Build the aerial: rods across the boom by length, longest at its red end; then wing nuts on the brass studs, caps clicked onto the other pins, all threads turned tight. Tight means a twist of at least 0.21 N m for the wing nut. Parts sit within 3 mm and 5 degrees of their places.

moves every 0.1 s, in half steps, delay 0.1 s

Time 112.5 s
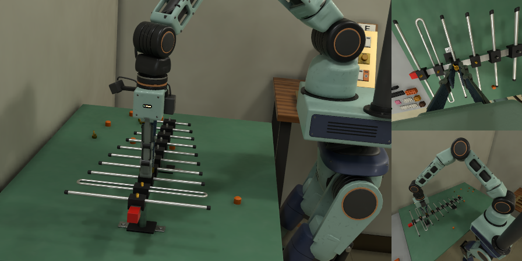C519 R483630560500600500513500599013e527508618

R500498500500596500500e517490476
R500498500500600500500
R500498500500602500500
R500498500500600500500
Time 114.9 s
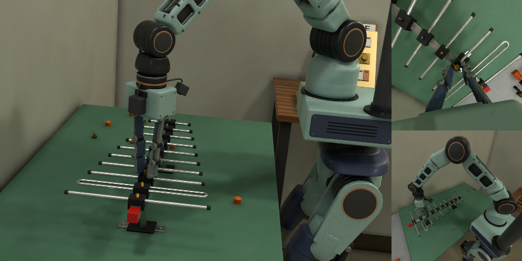C519 R483630560500600500580500440026e539505601

hold
hold
R500478502500500500506e514488497
R500454508500498500500e527478500
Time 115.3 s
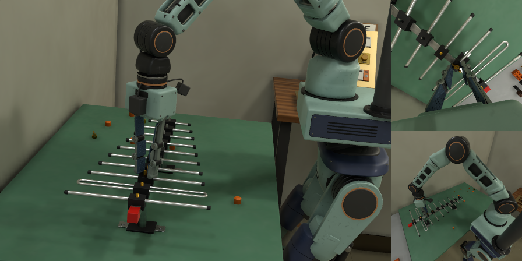C519 R483630560500600500580500440026e540504601

R498450535500492500500e523470520
R494460567500484500500
R489474599500478500500
R489486617500474500500
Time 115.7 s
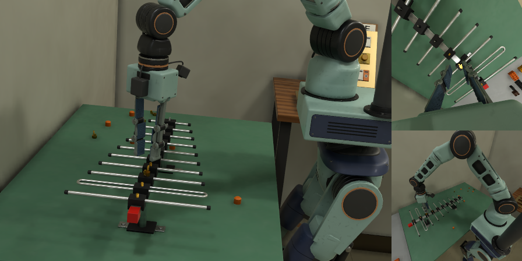C519 R482620570499600500585500447032e544496609

R488498621502472498500
R488502623502470500500
R488506621502470500500
R488508623502472500500
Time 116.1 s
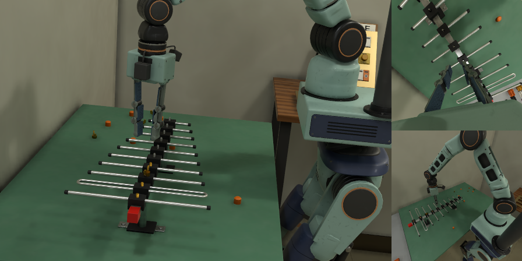C519 R479619597500600500594500466032e543492622

R488512621502472500500
R488514621502470500500
R487514619502472500500e485504563
R488516621502472500500
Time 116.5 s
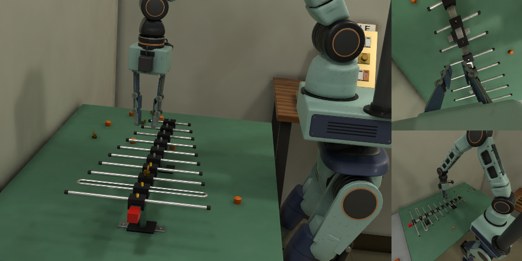C519 R477622624500600500599500488032e541492636

R488518621502472500500
R487520619500472500500
R488520621500472500500
R489522625502470502500
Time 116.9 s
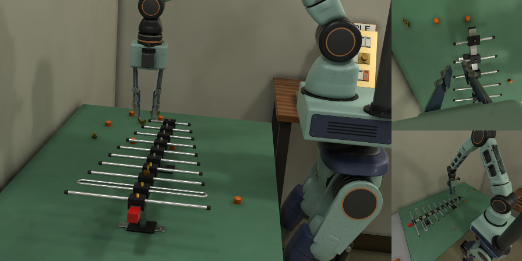C519 R474626650500600499600500509032e537495650

R489522619502470502500
R489524617502472500500
R488524621502472500500
R488526621502472500500
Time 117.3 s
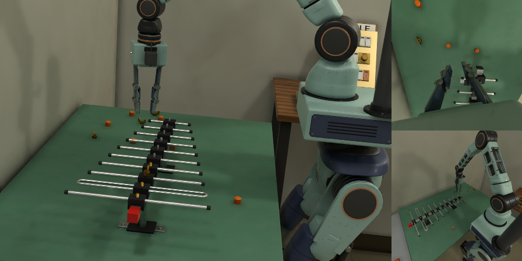C519 R471631677500600500595500530032e534502664

R487528619500472502500e492544575
R489530617500472502500e494548577
R487532619502472502500e494554573
R488534615502472500500
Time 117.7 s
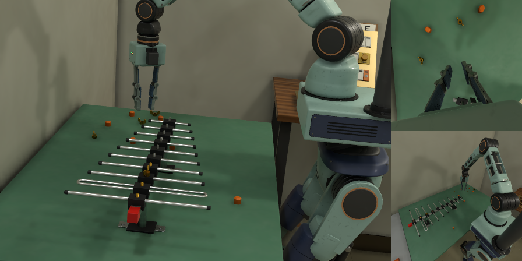C519 R469637703500600499587500550032e532513681

R489536609502474500500
R490534592502478502500
R492526567502484502500
R494518540500490502500
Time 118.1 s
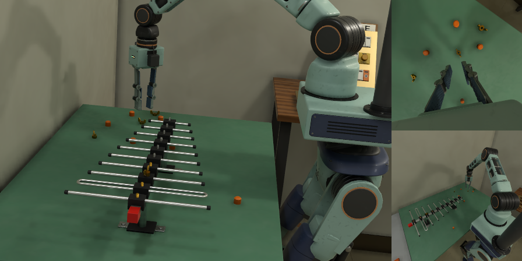C519 R466645725500600500576500565032e531526692

R496510519
hold
R500498500502500500500
hold
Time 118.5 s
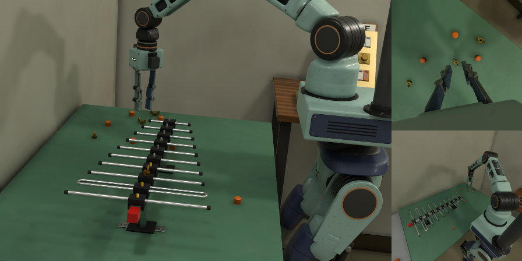C519 R466647729500600500574500567032e531528693

hold
R499532496500506500500
R497560495500510500500
R495564497
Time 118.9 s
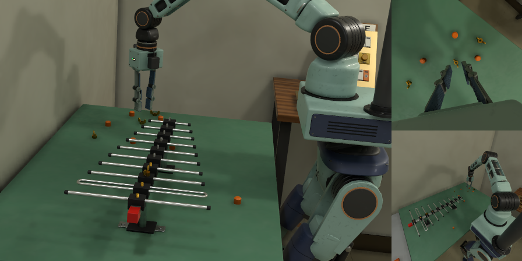C519 R466651728500600500576500565032e529532693

R498542500
R500522500
R500508500
hold
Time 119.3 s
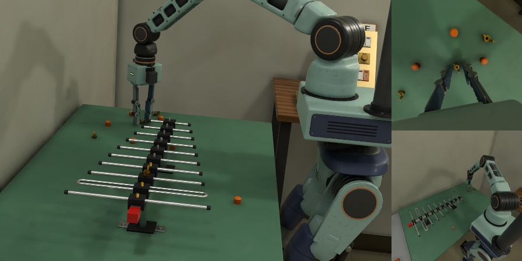C519 R465659728500600500577500564032e527536694

hold
R500502500500502500468
hold
hold
